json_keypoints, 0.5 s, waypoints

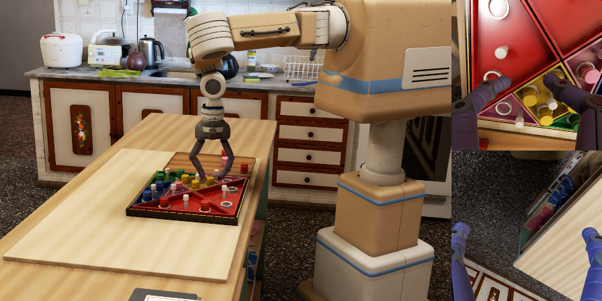R 401 -89 1172, 0 0 -100, 0 100 0, 126, tips 0 -74 146, 0 74 147. L 129 487 924, -5 1 -100, 41 91 -1, 36, tips 0 27 146, 0 -26 146. Base. Camera -1087 1093 1430, 84 -45 -31, -46 -89 3
{"right": {"points": [400.7, -88.5, 1291.5, 400.6, -161.9, 1171.7, 400.5, -15.8, 1171.3], "thumb": [0.0, -74.4, 146.1], "index": [0.0, 73.6, 146.7]}, "left": {"points": [135.4, 485.5, 1043.4, 141.0, 513.0, 923.4, 118.0, 461.4, 923.8], "thumb": [0.0, 27.1, 145.7], "index": [0.0, -26.0, 146.4]}, "base": [0.0, 0.0, 0.000]}

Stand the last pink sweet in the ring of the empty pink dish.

{"right": {"points": [400.8, -89.1, 1291.8, 400.5, -162.3, 1171.9, 400.4, -16.2, 1171.7]}, "left": {"points": [320.1, 363.4, 1042.7, 302.7, 391.7, 924.0, 302.9, 335.0, 924.0], "thumb": [0.0, 27.6, 145.6], "index": [0.0, -27.0, 146.5]}}
